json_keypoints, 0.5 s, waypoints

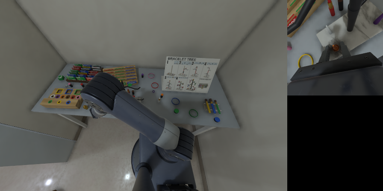R 373 366 42, 60 -26 -76, -41 -91 0, 35. Base. Camera 10 154 742, 54 -1 -84, -1 -100 0
{"arm": {"points": [301.2, 397.8, 133.2, 384.2, 391.5, 42.4, 361.7, 340.8, 42.3]}, "base": [0.0, 0.0, 0.000]}

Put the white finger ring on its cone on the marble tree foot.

{"arm": {"points": [301.5, 411.1, 233.6, 346.5, 405.4, 119.1, 306.4, 367.1, 118.7]}, "base": [0.0, -0.1, 0.000]}
